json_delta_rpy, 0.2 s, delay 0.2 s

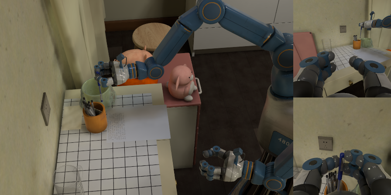R 534 -677 263, 80 -60 3, -60 -80 -1, 4, tips 0 -15 108, 15 12 108, -15 12 108. L 534 -166 169, 40 -92 0, -92 -40 0, 28, tips 0 26 115, 15 -25 117, -15 -25 117. Camera 1230 221 1248, -52 -48 -70, -66 75 -3

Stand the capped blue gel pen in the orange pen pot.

{"right": {"position": {"x": 1.1, "y": -0.2, "z": 0.2}, "grip": 0.00}}
